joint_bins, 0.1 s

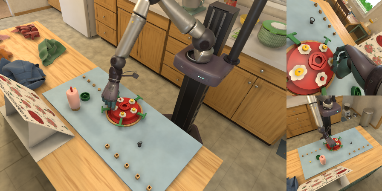R joints 55 57 27 99 -135 -18 69, 523 -188 62, 1 0 -100, 89 45 1, 0, tips 19 42 101, 22 53 102, 6 44 68, -10 40 61, -21 40 55. Torso joints 797. Base. Camera 987 322 843, -58 -41 -71, -64 76 9

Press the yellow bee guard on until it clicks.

128 128 128 128 128 128 128 1 128 128 128 128 128 128 128 128 127 128 128 128 128 128 128 128 128 128 128
